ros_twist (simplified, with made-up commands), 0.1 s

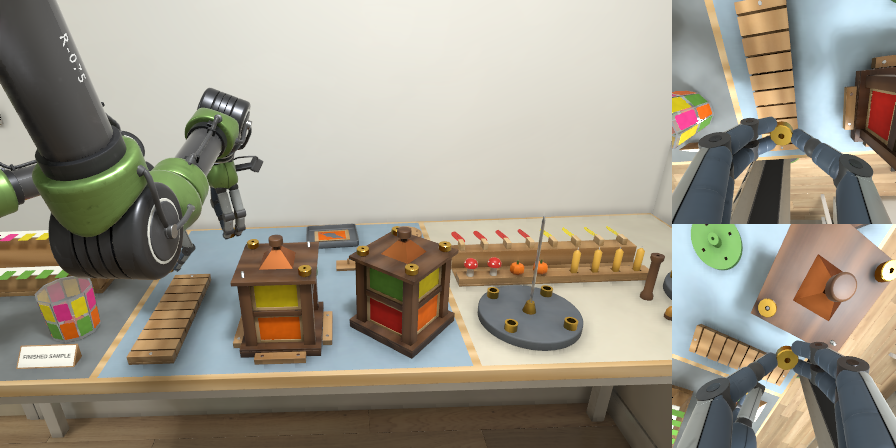R 459 73 240, -1 -5 -100, -28 -96 5, 14, tips 0 -15 144, 12 17 146, -12 16 146. L 381 184 158, -3 5 -100, 46 -88 -6, 14, tips 0 15 143, 12 -16 146, -12 -15 146. Base. Camera -34 -633 624, 69 60 -42, 64 -77 -4

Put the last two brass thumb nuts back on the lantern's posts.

right_twist: {linear: {x: 0.162, y: -0.127, z: 0.036}, angular: {x: 0.00, y: 0.00, z: 1.32}}
right_gripper: {position: 0.000}
right_thumb: {thumb_x: 0.000, thumb_y: 0.000, thumb_z: 0.000}
right_index: {index_x: 0.000, index_y: 0.000, index_z: 0.000}
right_middle: {middle_x: 0.000, middle_y: 0.000, middle_z: 0.000}
left_twist: {linear: {x: 0.036, y: -0.202, z: 0.090}, angular: {x: 0.01, y: 0.01, z: 0.36}}
left_gripper: {position: 0.000}
left_thumb: {thumb_x: 0.000, thumb_y: 0.000, thumb_z: 0.000}
left_index: {index_x: 0.000, index_y: 0.000, index_z: 0.000}
left_middle: {middle_x: 0.000, middle_y: 0.000, middle_z: 0.000}
cmd_vel: {linear: {x: 0.000, y: 0.000}, angular: {z: 0.00}}
